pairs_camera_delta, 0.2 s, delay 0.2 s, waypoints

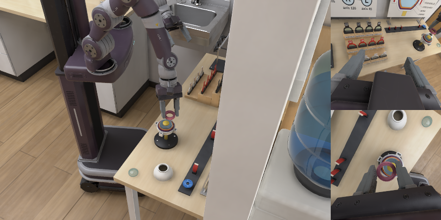R 19 14 1310, 5 90 42, -97 15 -20, 44. L 72 -329 1561, 46 87 -16, -79 33 -51, 94. Base. Camera 1062, -1 -73 -68

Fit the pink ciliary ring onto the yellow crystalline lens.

R: position x=-16 y=+11 z=+10 rotation rx=-1.5 ry=+2.6 rz=-0.6 grip=-3 | L: position x=+1 y=+0 z=+0 rotation rx=+0.0 ry=-0.1 rz=+0.0 | base forward=+0 left=+0 turn_left=+0.0
